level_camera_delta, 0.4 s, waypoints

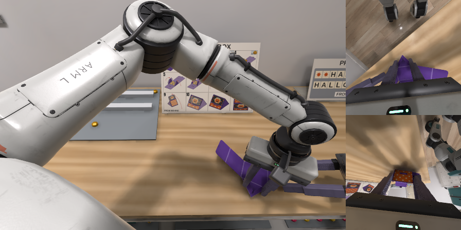R 333 450 219, -77 57 30, -49 -21 -85, 75. L 235 459 195, 0 100 0, -87 0 49, 39. Base. Head 31 43. Camera 501, 0 68 73, 100 0 0

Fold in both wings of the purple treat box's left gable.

R500500500500500500495 L493484489500500500499 B500500500 E500500
